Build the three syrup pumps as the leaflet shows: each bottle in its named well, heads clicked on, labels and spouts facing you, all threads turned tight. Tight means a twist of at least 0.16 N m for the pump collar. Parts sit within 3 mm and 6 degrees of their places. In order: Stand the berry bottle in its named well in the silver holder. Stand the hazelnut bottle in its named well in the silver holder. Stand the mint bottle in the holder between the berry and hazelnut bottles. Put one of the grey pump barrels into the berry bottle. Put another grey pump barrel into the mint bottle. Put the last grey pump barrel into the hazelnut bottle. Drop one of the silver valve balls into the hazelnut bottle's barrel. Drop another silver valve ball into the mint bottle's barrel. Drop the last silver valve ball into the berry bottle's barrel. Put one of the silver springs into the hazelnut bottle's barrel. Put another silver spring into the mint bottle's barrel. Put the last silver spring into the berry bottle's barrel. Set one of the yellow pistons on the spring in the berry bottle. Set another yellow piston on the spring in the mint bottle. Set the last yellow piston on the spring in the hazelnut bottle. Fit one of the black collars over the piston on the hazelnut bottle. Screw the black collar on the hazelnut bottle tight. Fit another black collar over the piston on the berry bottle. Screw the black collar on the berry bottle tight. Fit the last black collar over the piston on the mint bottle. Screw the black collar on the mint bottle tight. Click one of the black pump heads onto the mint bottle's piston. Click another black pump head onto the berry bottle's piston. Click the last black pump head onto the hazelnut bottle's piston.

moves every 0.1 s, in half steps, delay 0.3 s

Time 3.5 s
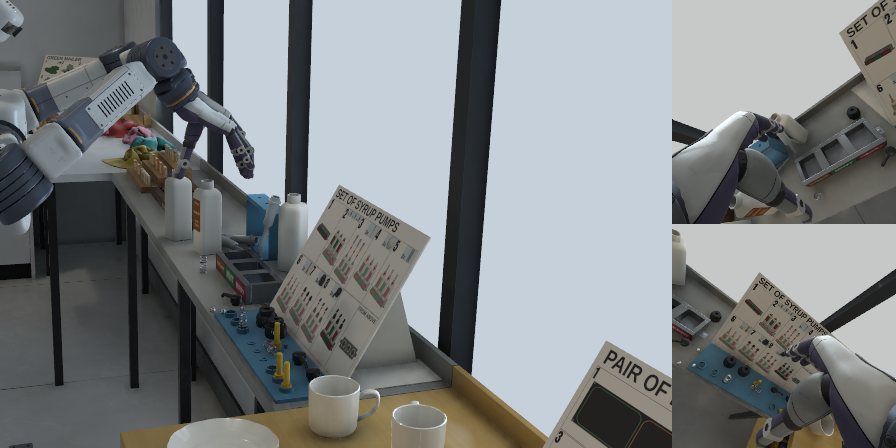C514 R448576649500600500593500538096t515488623i521606624m504606625r487607622l472604602e381571585 L435584745500600500407500463096t515512623i521394624m504394625r487393622l472396602e371545808

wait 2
L499502496496500501500
L497506489492498502500e498498501
L494512481486498502500e498496501
L491516471480496504500e496490499
L489518464473494506500e496494501
L485520457467490510500e496494501
L482522449460488512500e496492501
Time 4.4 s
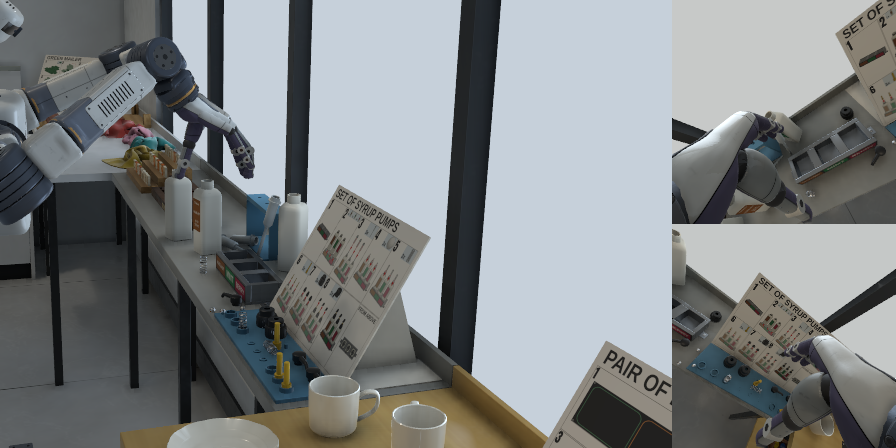C514 R448576649500600500593500538096t515488623i521606624m504606625r487607622l472604602e381571585 L434586742499600493408497462096t515512623i521394624m504394625r487393622l472396602e371545808

L478520442455484516500e494490502
L475518437449480520500e492488502
L471514433444474523500e490488503
L471508433439466527500e489484503
L473502433435458534500e489484503
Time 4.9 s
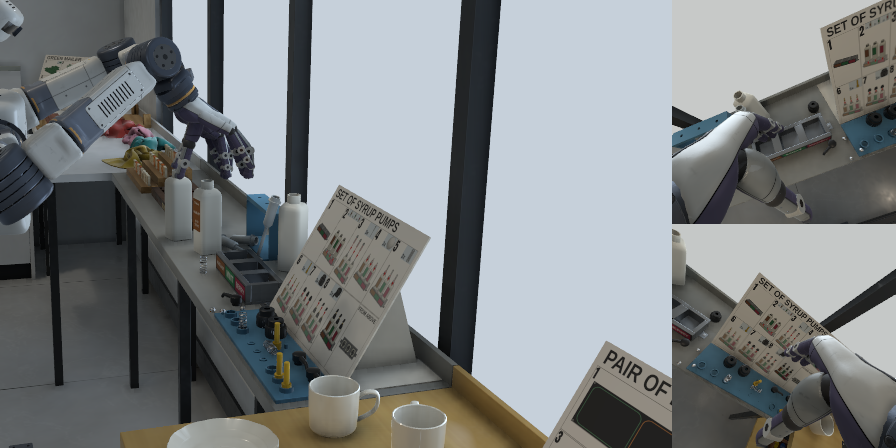C514 R448576649500600500593500538096t515488623i521606624m504606625r487607622l472604602e381571585 L430591728491592462413474457096t515512623i521394624m504394625r487393622l472396602e370542808

L478494436431452540500e489484503
L486484440428446545500e489486505
L496470445423438549500e487484506
L509452453420432554500e485484507
L522434464414426560500e483484507
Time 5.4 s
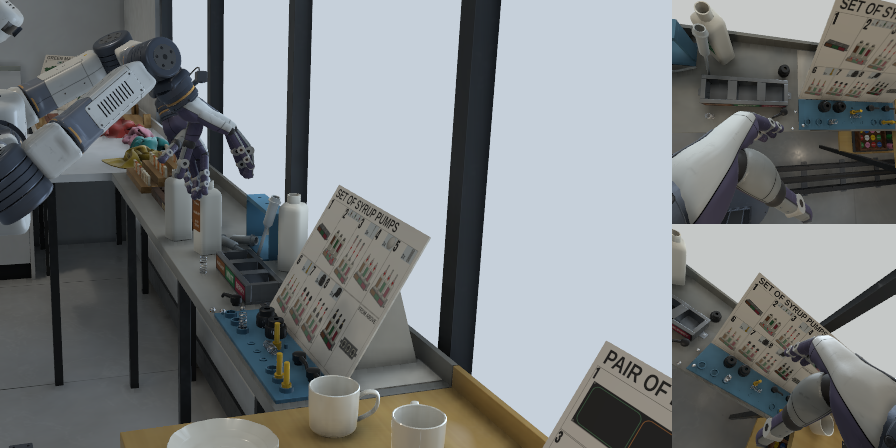C514 R448576649500600500593500538096t515488623i521606624m504606625r487607622l472604602e381571585 L423590710492556417441430459096t515512623i521394624m504394625r487393622l472396602e367539809

L537414478409420565500e482484510
L551398495402418569500e480482510
L562388517394416572500
L571388541389416575500
L574398565385418577500
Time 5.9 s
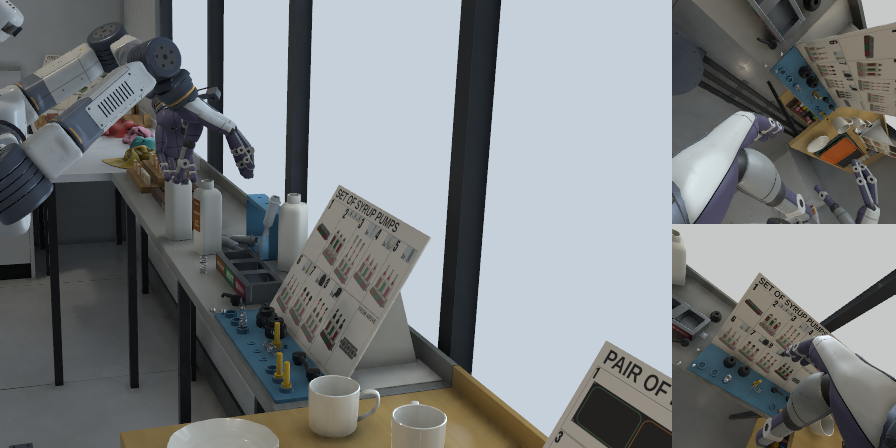C514 R448576649500600500593500538096t515488623i521606624m504606625r487607622l472604602e381571585 L430573700538495408500400506096t515512623i521394624m504394625r487393622l472396602e364535810

L575414588381420576500
L571434610378418575500e476488516
L562454623377420569500e475486514
L549472634375420563500e474486512
L534492638377420556500e477488513
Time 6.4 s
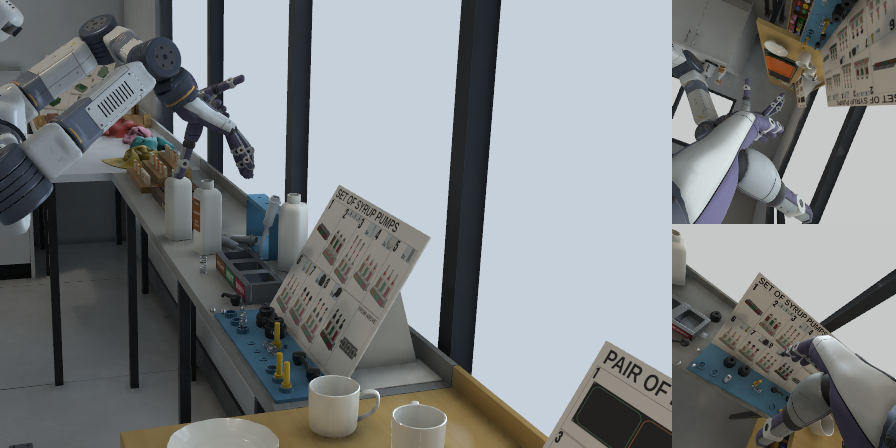C514 R448576649500600500593500538096t515488623i521606624m504606625r487607622l472604602e381571585 L450548717595481477514460590096t515512623i521394624m504394625r487393622l472396602e358530813

L516508642380418551500e474488512
L498522639384416544500e476486511
L481534631390414538500e476488509
L466542623399412531500e478486509
L453548615409412525500e477488507
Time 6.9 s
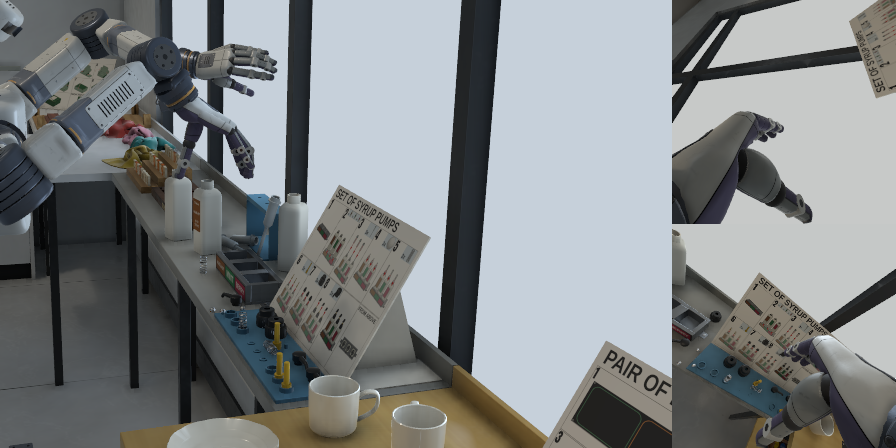C514 R448576649500600500593500538096t515488623i521606624m504606625r487607622l472604602e381571585 L458547752585541533449549571096t515512623i521394624m504394625r487393622l472396602e352527816

L441550610419410522500e477488507
L435552603429412521500e479490506
L430552594439414519500e481492506
L426548587449416518500e483492505
L425544575460422519500e485494505
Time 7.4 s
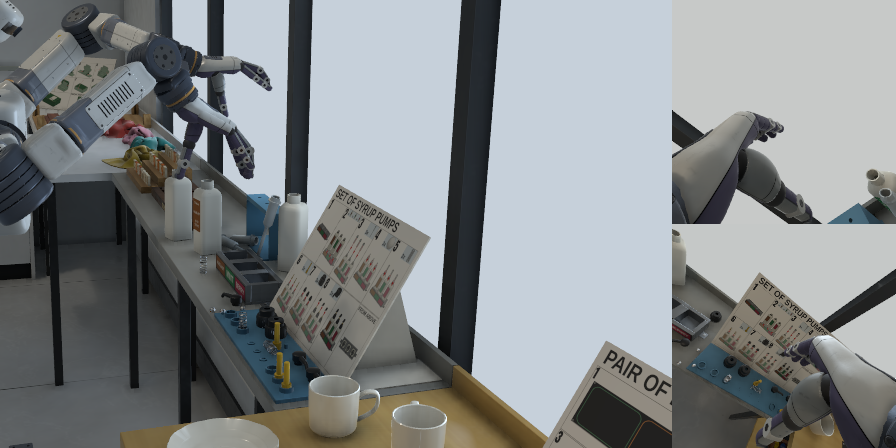C514 R448576649500600500593500538096t515488623i521606624m504606625r487607622l472604602e381571585 L447560781544585529420552471096t515512623i521394624m504394625r487393622l472396602e346525819

L426536566466426519500e487494504
L431532554472432517500e489496503
L434524545477440515500e489496505
L440518535481448514500e491498505
L445512527485454513500e490498503
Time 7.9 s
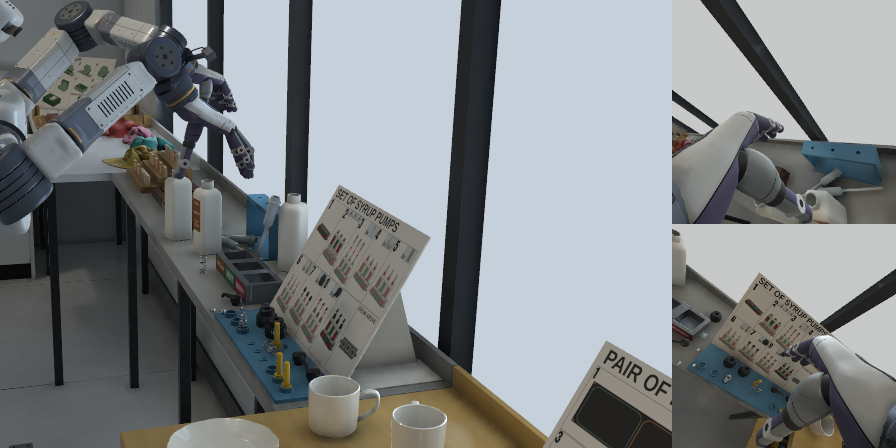C514 R448576649500600500593500538096t515488623i521606624m504606625r487607622l472604602e381571585 L427572800517598512456518412096t515512623i521394624m504394625r487393622l472396602e342523821

L454510520489462512500e494498502
L465506515493470511500e496498501
L472504511494478508500e496498501
L481504506495486506500
L490502503497492503500
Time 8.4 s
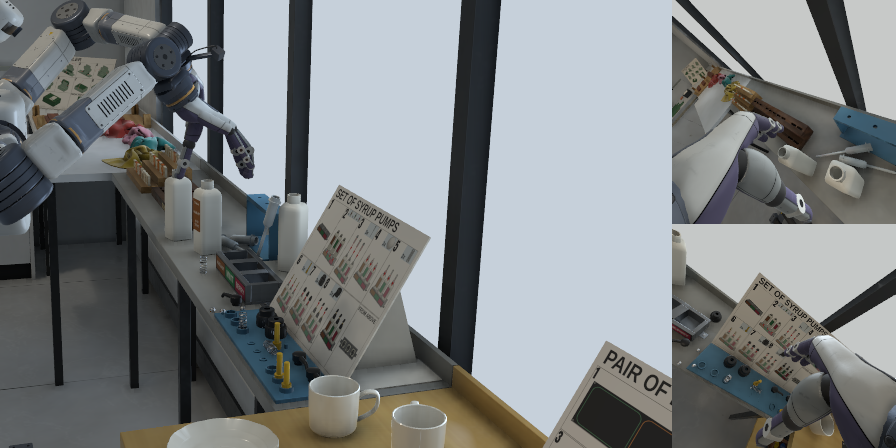C514 R448576649500600500593500538096t515488623i521606624m504606625r487607622l472604602e381571585 L413576807503600502494503400096t515512623i521394624m504394625r487393622l472396602e339523822

hold
L500500500
hold
hold
hold
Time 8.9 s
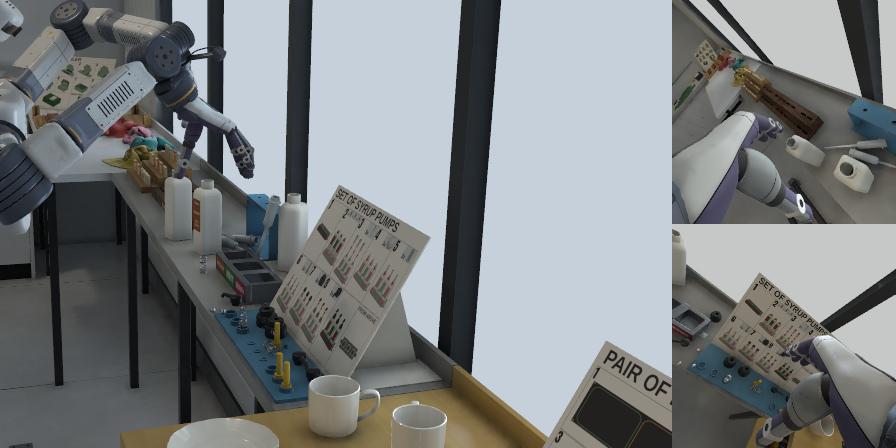C514 R448576649500600500593500538096t515488623i521606624m504606625r487607622l472604602e381571585 L410576808500600500504500400096t515512623i521394624m504394625r487393622l472396602e338523823

Li501500500r500505501
Lm501500500r500528499l501515506
Li502500500m502500500r501560477l505546502
Lr502557452l507562477
Lr505531448l506545454
Lr502506469l504516459
Lr500500490l501501482
Lr500500498
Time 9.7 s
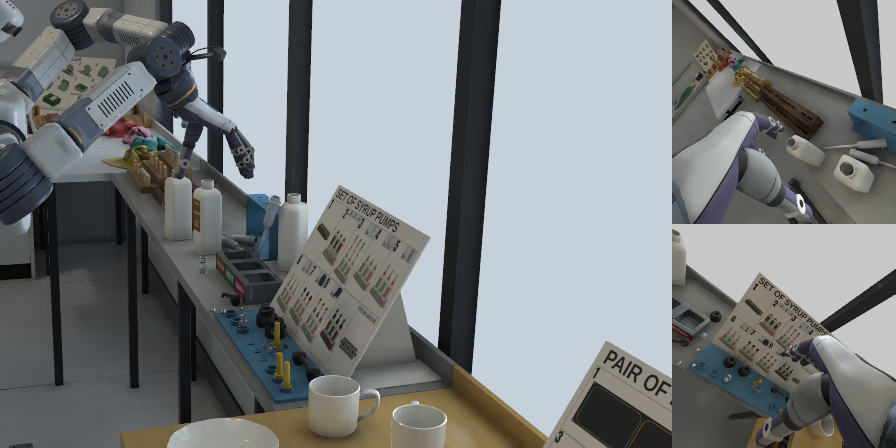C514 R448576649500600500593500538096t515488623i521606624m504606625r487607622l472604602e381571585 L410576808500600500503500400096t515512623i523395624m506394625r489453598l475445602e338523823

L499504502500498500500t500491501i500513501m500510500l500500497
L495512512500492500500t500488501i500515501m500512500r500500499
L490520522500488500500t500486501i501513500m500512500
L490524528500486500500t500488500i501511500m500512500
L488524529500486500500t500487500i500512500m500512500
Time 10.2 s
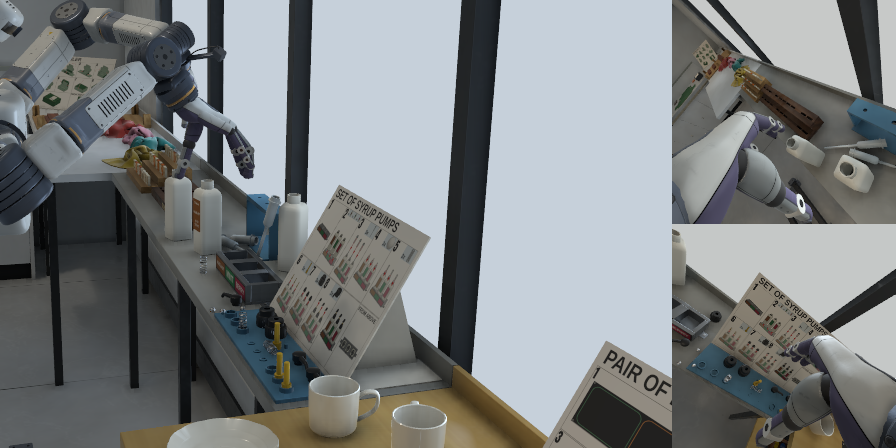C514 R448576649500600500593500538096t515488623i521606624m504606625r487607622l472604602e381571585 L410576808500600500504500400096t515510624i523398625m506396625r490460567l479462562e338523823

L488524529500484500500t500488500i500512500m500512500
L488524529502484499500t500490500i500505500m500510500
L490524528502484499500t500497500i500503500m500505500
L490526528500484500500t500498500m500504500
L490526528500484500500t500497500i500503500
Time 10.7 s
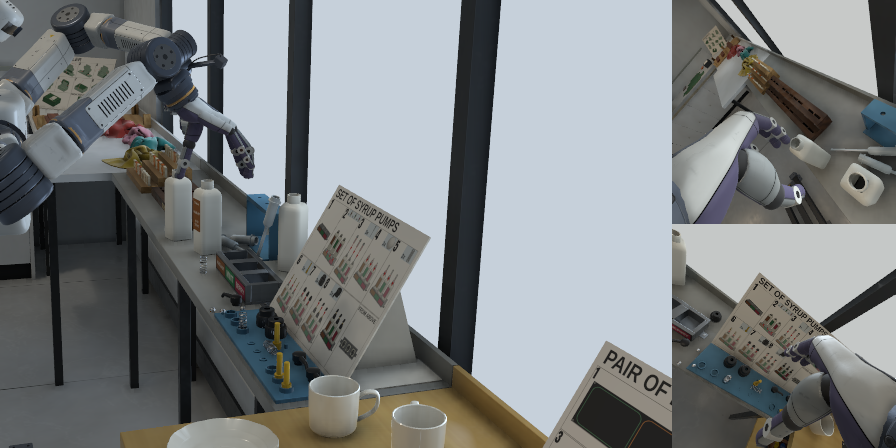C514 R448576649500600500593500538096t515488623i521606624m504606625r487607622l472604602e381571585 L407582814500600500515500401054t515489624i524421625m506417625r490460566l478461560e337525826

L489524526500484500500t500499500i500501500
L487524527501484502500t500499500
L487524527501484502500e496508507
L488526529500484500500e496508507
L490524528500486500500
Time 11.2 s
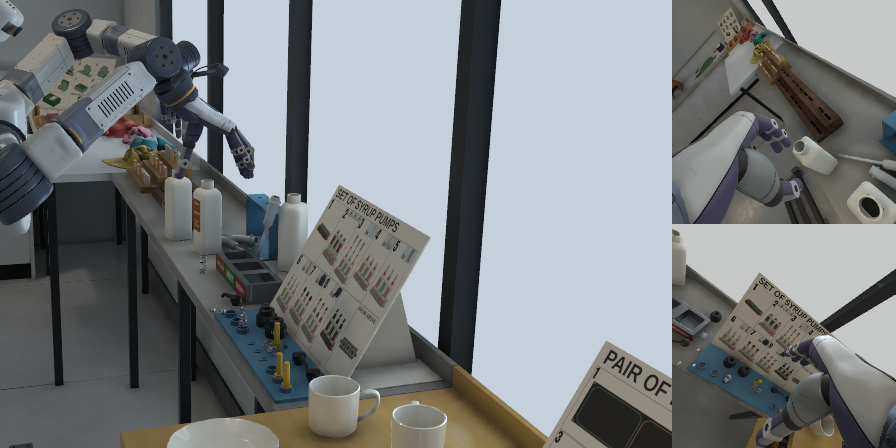C514 R448576649500600500593500538096t515488623i521606624m504606625r487607622l472604602e381571585 L405587820500600500527500404043t515483624i524425625m506424625r490460566l478461560e336529829

L490524528500486500500
L490524528500484500500
L488524529500484500500
L489524526500484500500
L489524526500486500500
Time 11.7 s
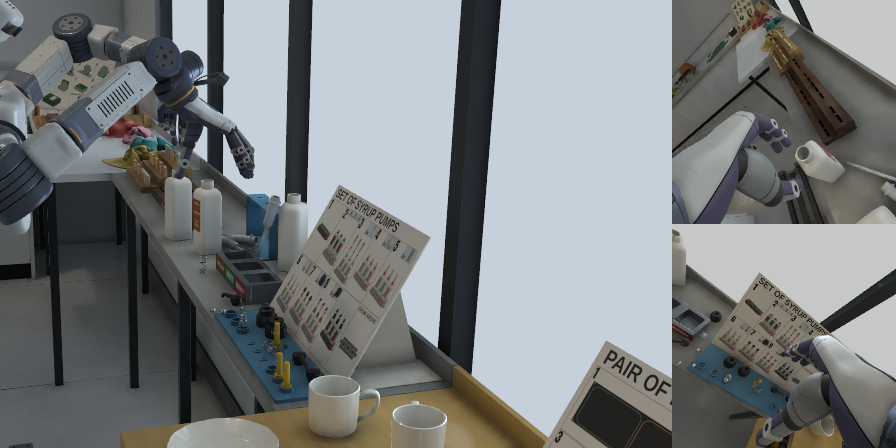C514 R448576649500600500593500538096t515488623i521606624m504606625r487607622l472604602e381571585 L401594828500600500541500409043t515483624i524424625m506424625r490460566l478461560e336531831

L492520521500488500500
hold
hold
hold
hold
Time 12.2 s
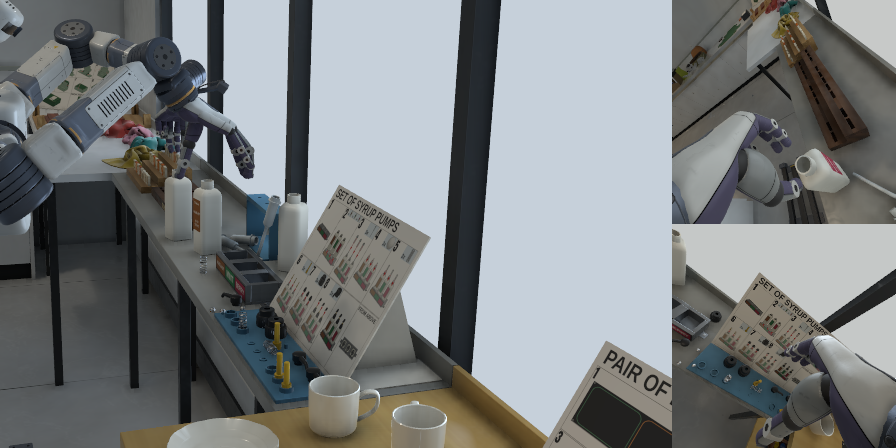C514 R448576649500600500593500538096t515488623i521606624m504606625r487607622l472604602e381571585 L399600834500600500552500415043t515483624i524424625m506424625r490460566l478461560e335535834

L500500500
L499504502
L499516502
L499528502
L501540502
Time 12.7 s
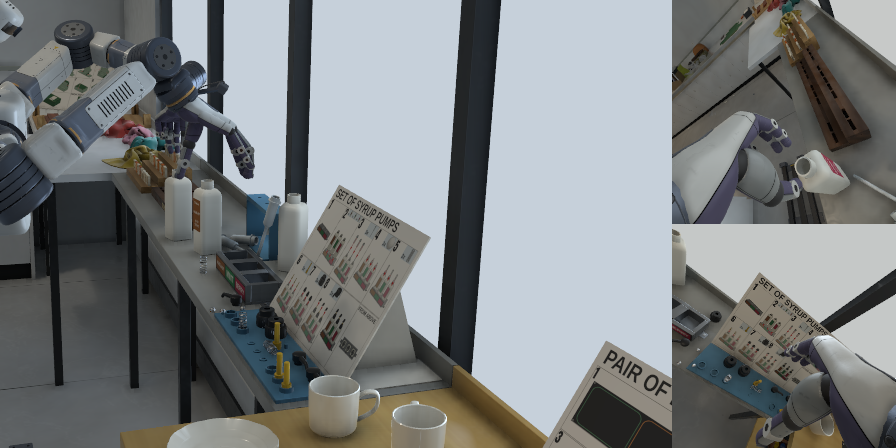C514 R448576649500600500593500538096t515488623i521606624m504606625r487607622l472604602e381571585 L399600834500600500553500415043t515483624i524424625m506424625r490460566l478461560e335535834

L501546502e507512504
L501546502
L498538501
L500528500
L500518500
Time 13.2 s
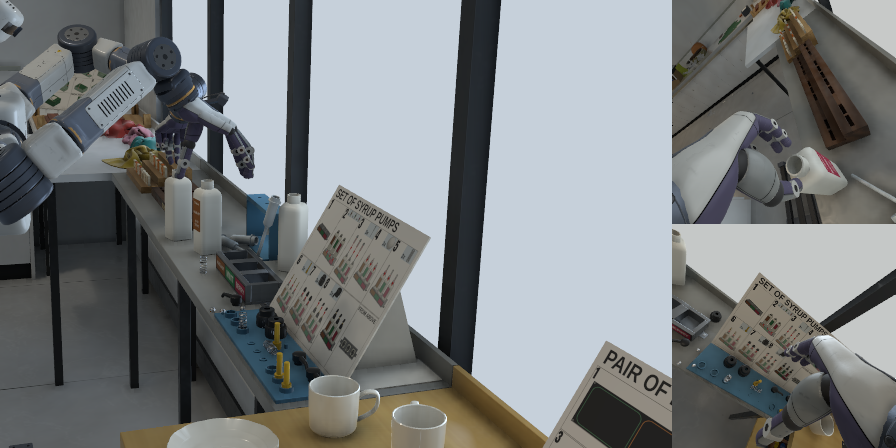C514 R448576649500600500593500538096t515488623i521606624m504606625r487607622l472604602e381571585 L399609835500600500553500415043t515483624i524424625m506424625r490460566l478461560e336538835

L500510500
hold
hold
Lt500496500i500504500m501504500
Lt500488500i500512500m501512500
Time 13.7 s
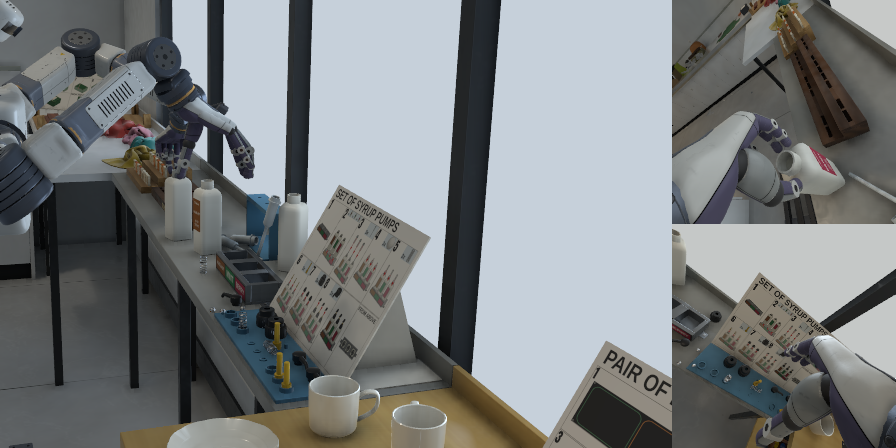C514 R448576649500600500593500538096t515488623i521606624m504606625r487607622l472604602e381571585 L398614835500600500553500415043t515483624i524424625m506424625r490460566l478461560e337540836

Lt500497500i500502500m500502500
Lt501484496i499507498m499507497r500500498l501499498
Lt500497499i500503499m500503499r499500500l501500500
Lt501483495i499511497m500511497r500500499l500500499
Lt503470489i498518495m499517494r500500497l500500497
Lt504461482i497521493m499519492l501500497
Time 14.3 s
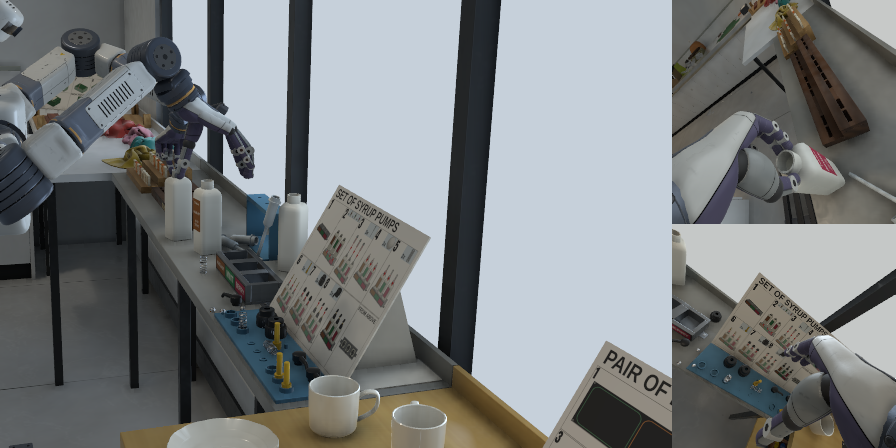C514 R448576649500600500593500538096t515488623i521606624m504606625r487607622l472604602e381571585 L398614835500600500553500415028t515474624i524431625m506431625r490460565l479461559e337540836

Lt504462483r500500497l501499497
Lt504464484i497519494m500517493r500500497l501499498
Lt503467486i497518494m500516493l500500498
Lt503470488i497516495m500514494r500500497l500500498
Lt502475492i498514496m500512496l500500498
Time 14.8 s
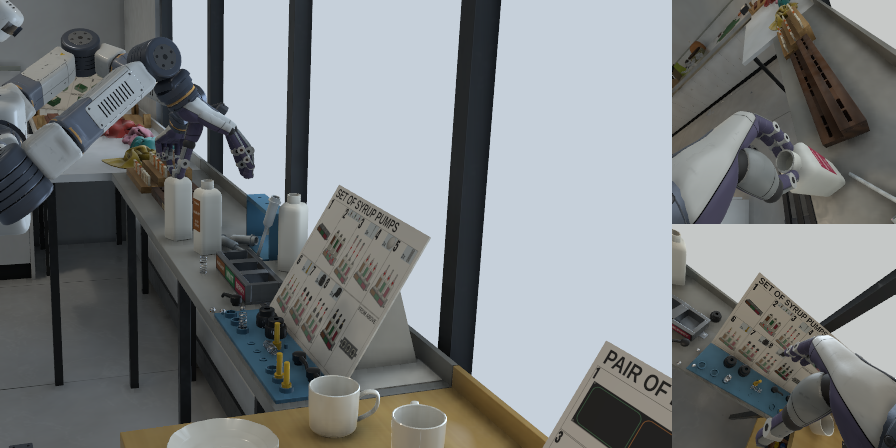C514 R448576649500600500593500538096t515488623i521606624m504606625r487607622l472604602e381571585 L398614835500600500553500415022t516472623i524434625m506434624r490460562l479461556e337540836

Lt501479494i498512497m500510497r500499497l500499498
L500494500t501483495i499510497m500508497l500499498
L500480500t500485496i498509498
L500462492500506500500t500486496i499508498m500507498r499499499l500499499
L494450473500516500500t501484496
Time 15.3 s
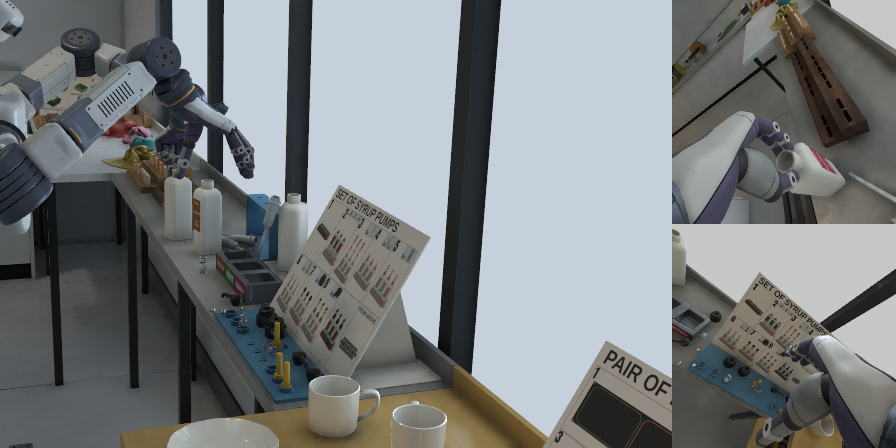C514 R448576649500600500593500538096t515488623i521606624m504606625r487607622l472604602e381571585 L398614835500600500553500415024t516473624i524434625m506434625r490459557l479460552e337540836

L488446447500530500500t501481494i498509497m500508497r500498499
L484450421500546500500i498510497e476462489
L482454405500556500500m500509496e477462486
L482458399500560500500t501479493i498511497m500510496e481466485
L484462400500560500500t501478493i498512497e485472486
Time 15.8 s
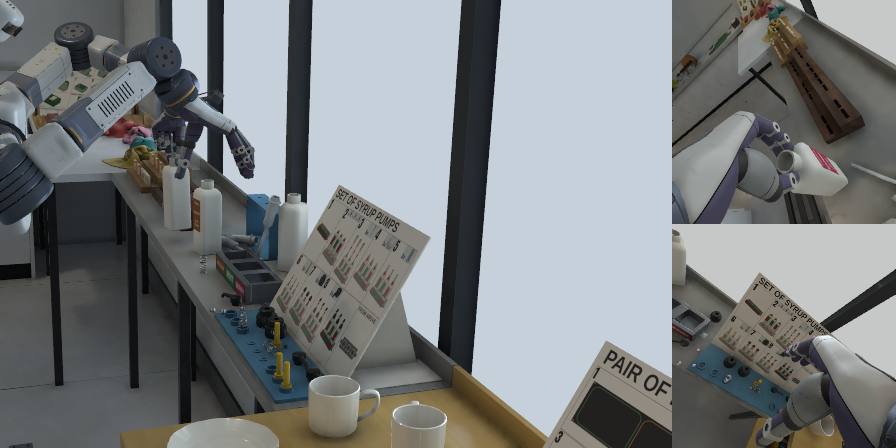C514 R448576649500600500593500538096t515488623i521606624m504606625r487607622l472604602e381571585 L397604828500600500541500409024t516473624i524434625m506434625r490458556l478458551e334536835

L492466404500560500500e491474484
L499472408498562501500e497478484
L508478416499562502500e502482487
L514484421498562501500t501480493i498511496e507488488
L522490427498560501500e512494490
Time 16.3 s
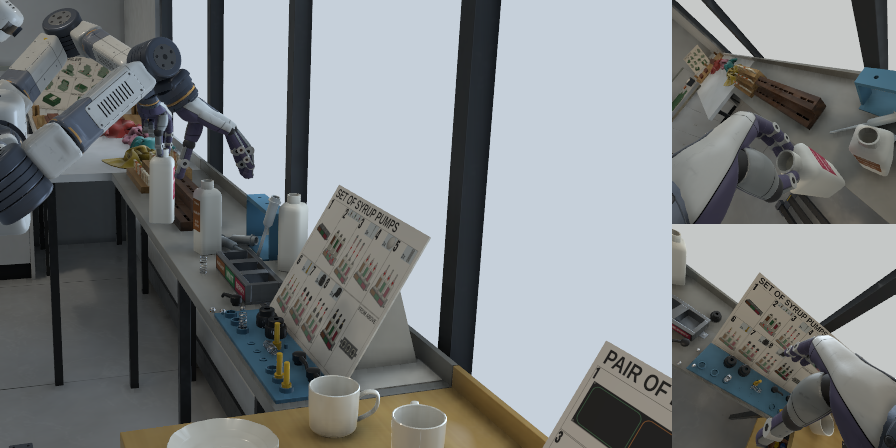C514 R448576649500600500593500538096t515488623i521606624m504606625r487607622l472604602e381571585 L394595806501600501495501400024t515473624i524434626m506434625r490457556l478458551e330528831

L529494431498560501500e515500493
L534496433500560500500t502478493e517504495
L535498435499560498500t502475492i498513496m499511495e518508497
L535500437499562498500m499512495e518510499
L537500436498562501500
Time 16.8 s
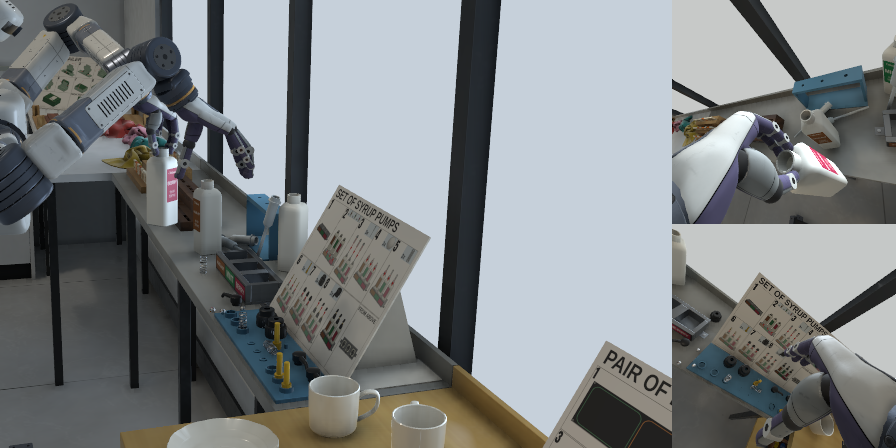C514 R448576649500600500593500538096t515488623i521606624m504606625r487607622l472604602e381571585 L399591785499600501442500419024t515473624i524434625m506434625r490457556l478458551e332525828

L537500436498562501500
L538500438498560501500
L538500438499560498500
L537500436499560498500t501477493i498512497m500511496e528518496
L537500436498560499500e530520495
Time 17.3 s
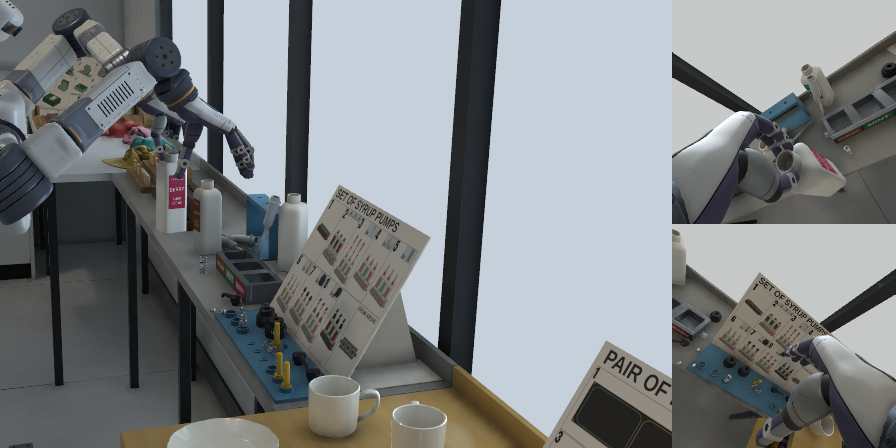C514 R448576649500600500593500538096t515488623i521606624m504606625r487607622l472604602e381571585 L407591770499600501409500459023t516473624i524434625m506434625r490457556l478458551e338528827

L539502436498562501500e536524493
L542502437498562501500t501479493i498511496m500510496e541528492
L548504439498560499500t501481494i499511497m500509496e547532488
L555506441498560499500t501482495i499510497
L564510441498560501500t501481494
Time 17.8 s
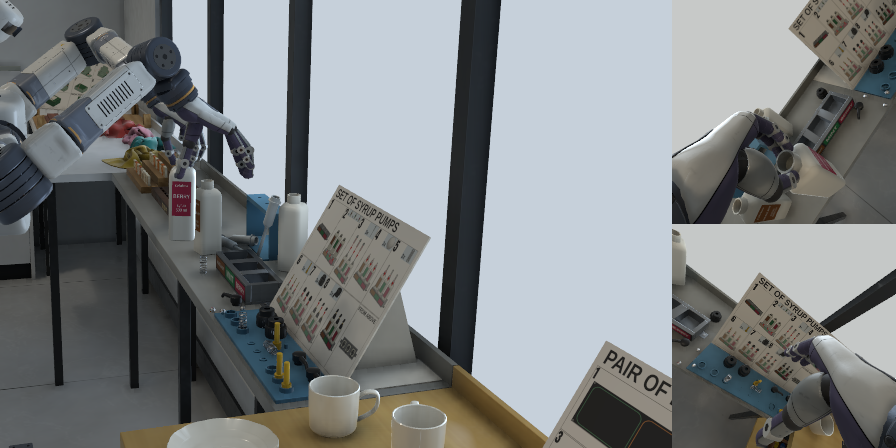C514 R448576649500600500593500538096t515488623i521606624m504606625r487607622l472604602e381570585 L417591754500600501400500510023t515473624i524434625m506434625r490457556l478458551e346533826

L572512442498560501500
L581516444500560500500
L590520445499560498500t501479493i498512496m500510496
L595520448499560498500t501478493
L598522451499556498500
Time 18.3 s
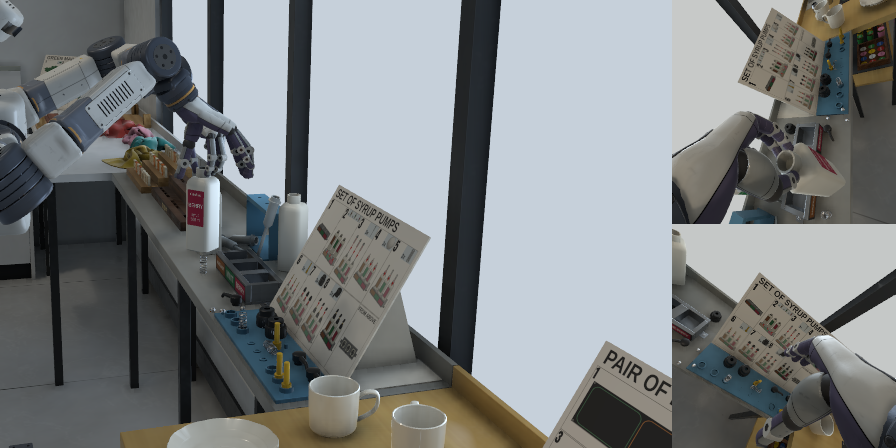C514 R448576649500600500593500538096t515488623i521606624m504606625r487607622l472604602e381570585 L432593739500600500418499558023t516473624i524434625m505434625r490457556l478458551e360543820

L595520454499554498500t501477493e569558396
L583520462499546498500
L564514470499536498500
L544510480499524498500
L526504490499514498500t501478493i498511497
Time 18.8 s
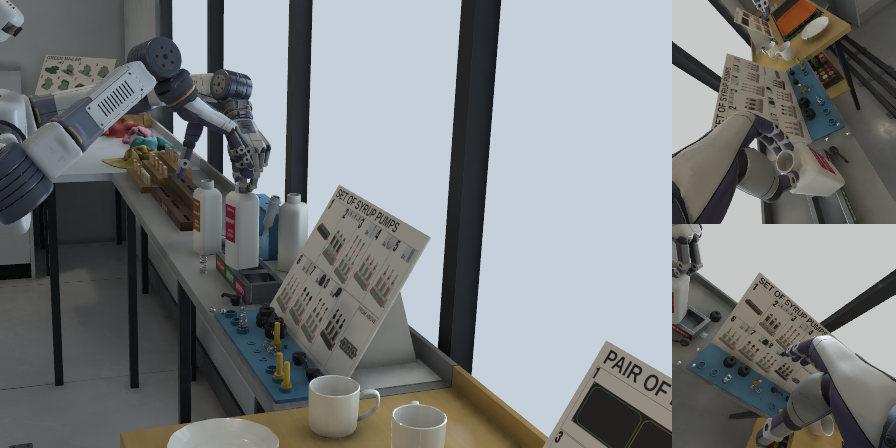C514 R448576649500600500593500538096t515488623i521606624m504606625r487607622l472604602e381570585 L455598727500600500454500589023t515473624i524434625m505434625r490457556l478458551e380560801

L512500498
hold
L500500500t501479494
L500500500502500499500
hold
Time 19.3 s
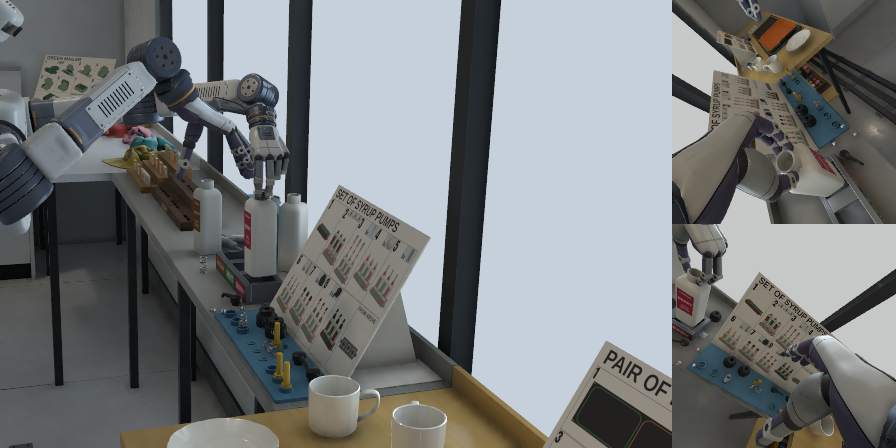C514 R448576649500600500593500538096t515488623i521606624m504606625r487607622l472604602e381570585 L463600723500600499469501595023t515473624i524434625m505434625r490457556l478458551e387565783

Lt501480494m501509497
hold
L502504499499506502500
L504510499497514503500t501481494i498510497
L504520499499514504500m499509497
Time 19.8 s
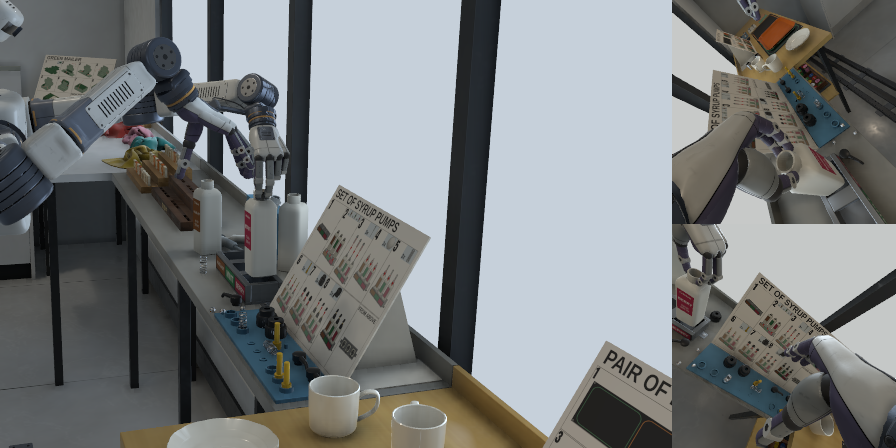C514 R448576649500600500593500538096t515488623i521606624m504606625r487607622l472604602e381571585 L463600723500600500469500595024t515473624i524434625m506434625r490457556l478458551e387565783

L502528499
L500538500
L501546502
L501544502t502480494i498511497m500510496
L500534500
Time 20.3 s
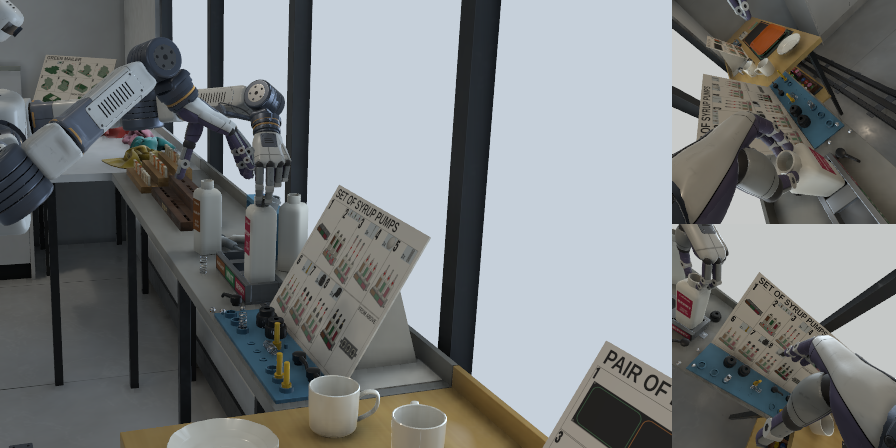C514 R448576649500600500593500538096t515488623i521606624m504606625r487607622l472604602e381571585 L463605723498600500476500597024t515473624i524434625m506434625r490457556l478458551e388567778

L500518500
L500506500
hold
hold
L500502500t501482495i499510497m500508497
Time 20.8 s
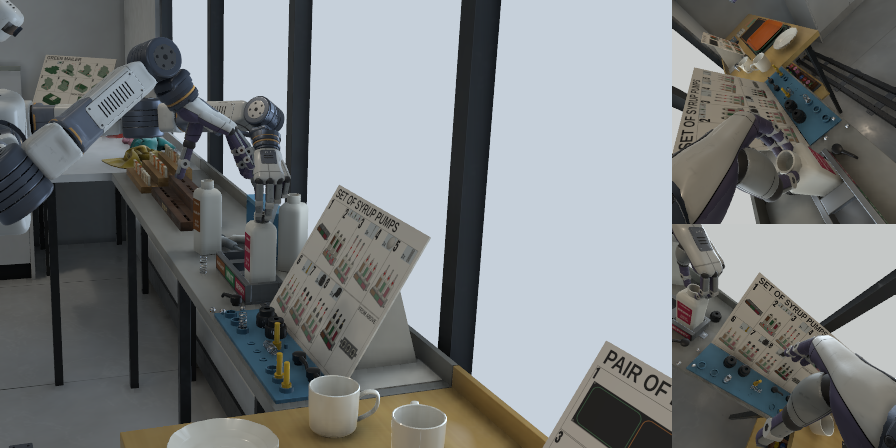C514 R448576649500600500593500538096t515488623i521606624m504606625r487607622l472604602e381571585 L463613723498600500476500597024t515473624i523434625m506434625r490457556l478458551e388572780

Lt500493498i499504499m500503499
Lt500501500i500499500m500499500
Lt500503500i500497500m500497500
Lt500504500i500495500m500495500
Lt500509500i500490500m500490500r500501504l500501503
Li500492500
Lt500505500i500496500r500502507l501502506
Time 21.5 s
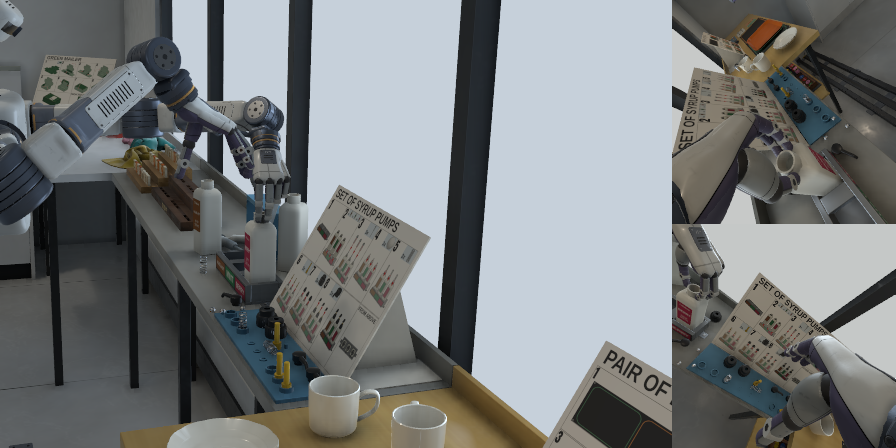C514 R448576649500600500593500538096t515488623i521606624m504606625r487607622l472604602e381571585 L463613723498600500476500597029t515476624i524431625m506432625r490457556l478458551e388572780

Lt500501500m501499500
Lr499499503l500500503
Lr500500502l500500502
Lr500500502
Lr500501502
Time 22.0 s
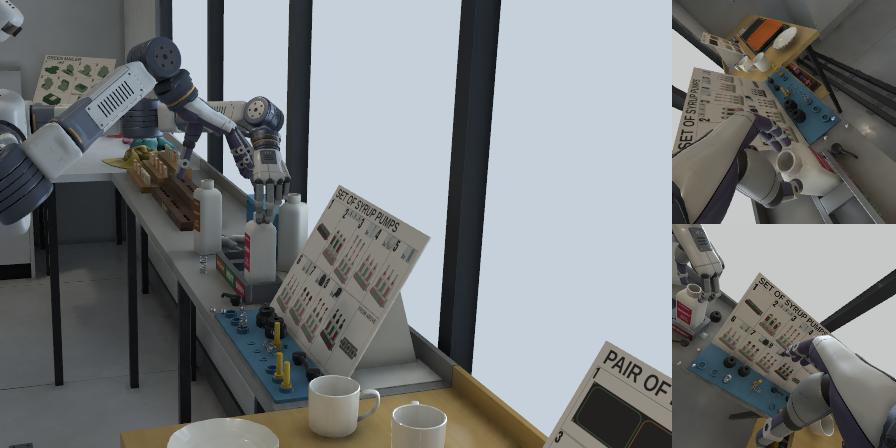C514 R448576649500600500593500538096t515488623i521606624m504606625r487607622l472604602e381571585 L463613723498600500476500597045t515484624i524423625m506423625r490459563l479461557e388572780

Ll501500501
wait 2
L501482502
L496466507500498500500t500499500i500501500e493476512
L483464534499488498500m500501500e488474562
L466474567500480500500e467482612
L454484596500474500500e455486635
L448488606498470501500e443486634
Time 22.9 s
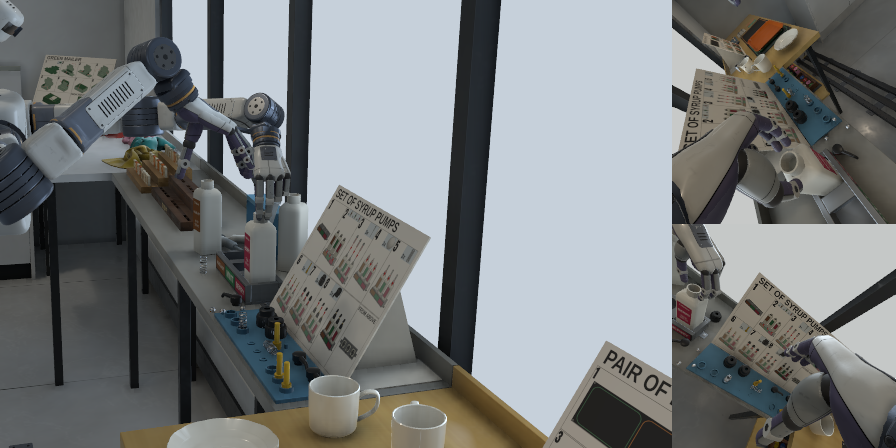C514 R448576649500600500593500538096t515488623i521606624m504606625r487607622l472604602e381571585 L463610723498600500476500597045t515483624i524424625m507423625r490460566l479461559e388570781

L447490606498470501500e433484625
L446490604500470500500
L447490602500470500500
L448492604500470500500
L448490606500470500500e419484579
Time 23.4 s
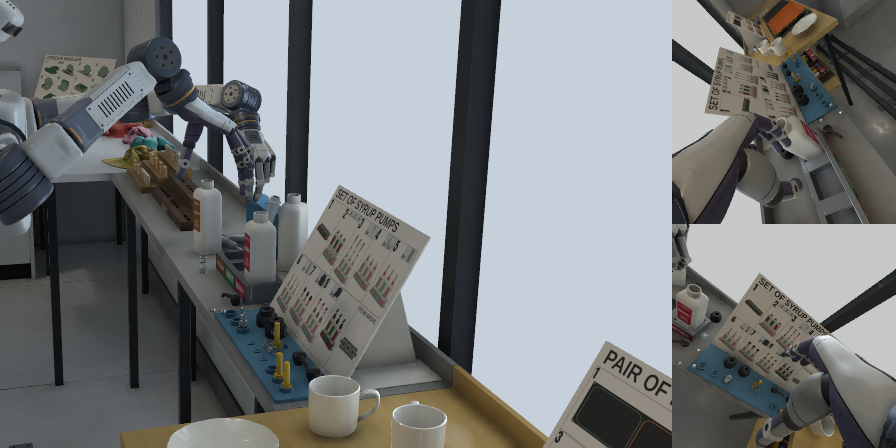C514 R448576649500600500593500538096t515488623i521606624m504606625r487607622l472604602e381571585 L454606742499600499457500590043t515483624i524424625m507424625r490460566l479461559e376566810

L448488606500470500500e413482572
L448488604501470502500
L448490604501470502500
L448492606502468499500
L450492603502470499500e410498546
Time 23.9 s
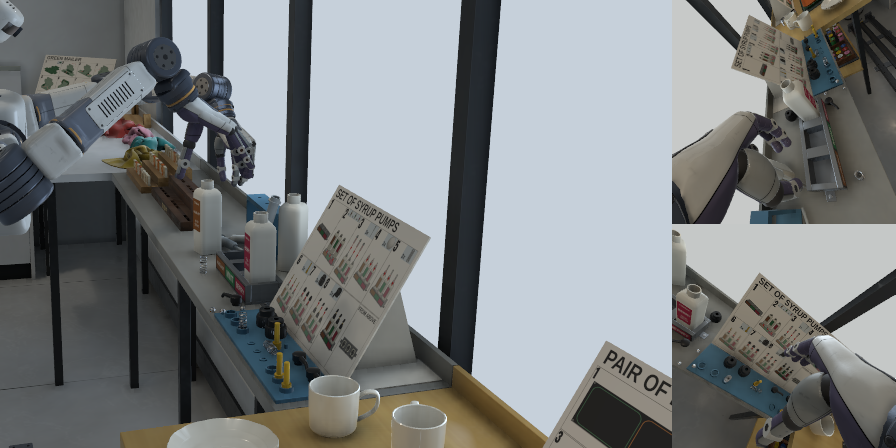C514 R448576649500600500593500538096t515488623i521606624m504606625r487607622l472604602e381571585 L440603770500600499434501575043t515483624i524424625m507424625r490460566l479461559e356563832

L454490596500472500500e419496535
L459492584501476502500e429500528
L471494561501482502500e449502518
L481496539501488502500e467500510
L491498519
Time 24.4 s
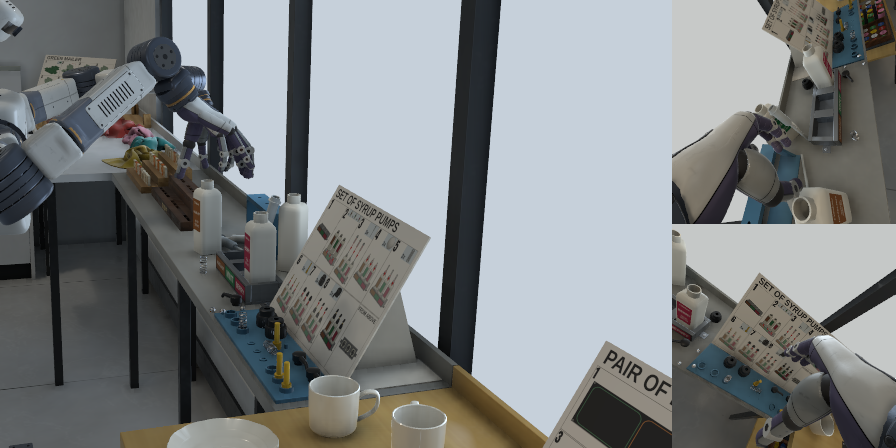C514 R448576649500600500593500538096t515488623i521606624m504606625r487607622l472604602e381571585 L427601796501600499417501555043t515483624i524424625m507424625r490460566l479461559e334562845

hold
L500500500
hold
hold
L501512502500502500500
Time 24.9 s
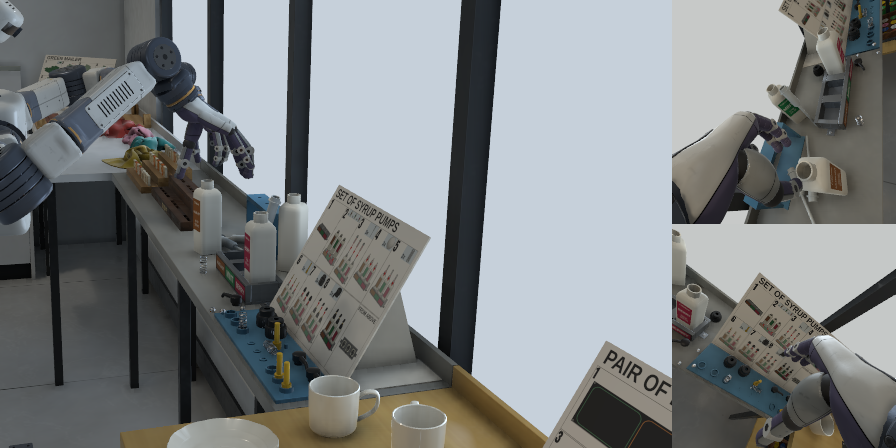C514 R448576649500600500593500538096t515488623i521606624m504606625r487607622l472604602e381570585 L422600805500600499412500547043t515483624i524424625m507424625r490460566l479461559e327563847

L499526502502506499500
L499544504502508499500
L499552504500508500500
L499552504499506498500
L499546502
L498534501
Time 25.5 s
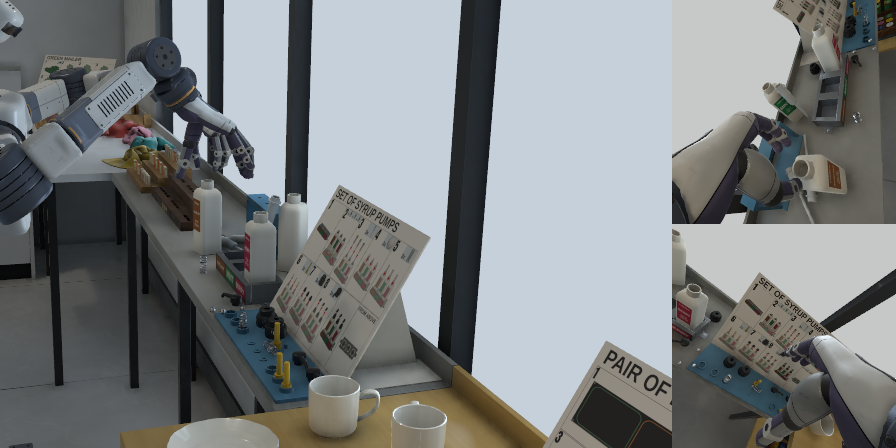C514 R448576649500600500593500538096t515488623i521606624m504606625r487607622l472604602e381570585 L422604805500600500413500550043t515483624i524424625m507424625r490460566l479461559e327565848

L500524500
L500514500
hold
L500500500
hold
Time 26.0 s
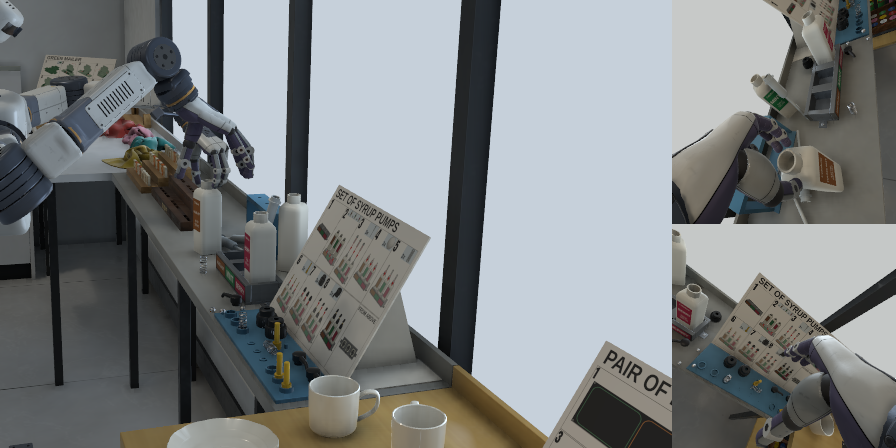C514 R448576649500600500593500538096t515488623i521606624m504606625r487607622l472604602e381570585 L422614806501600500415501552043t515483624i524424625m507424625r490460566l479461559e326569848

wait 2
Lt500494500i500506500m500505500
Lt500488500i500512500m500511500
Lt500498500i500502500m500502500
Lt500489498i499505499m499505499r500500499l500500499
Lt502476492i498512496m499510496r500500497l500500497
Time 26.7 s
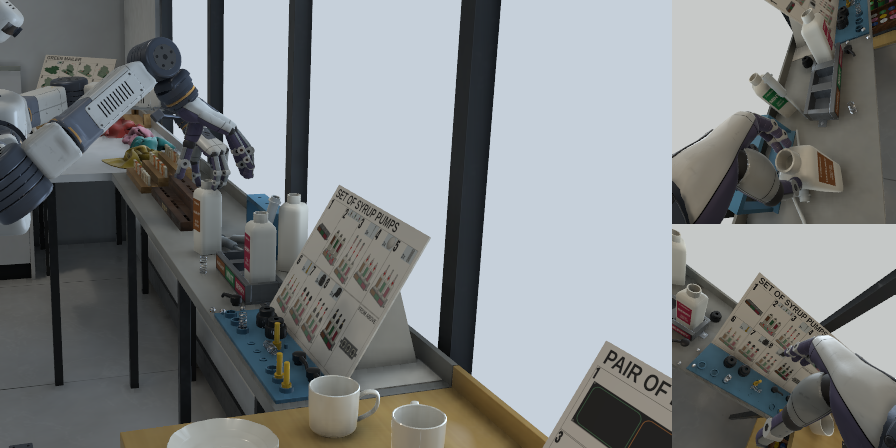C514 R448576649500600500593500538096t515488623i521606624m504606625r487607622l472604602e381570585 L422615806501600500415501552037t515480624i524428625m507427625r490460566l479461559e326570849

Lt504462484i498520494m499519493
Lt505463484i498522493m500518493r500500497l501500497
Lt504464484r500500497
Lt503470488i497518494m500514495l501499498
Lt503477492i497513496m499510496r500500497l500500498
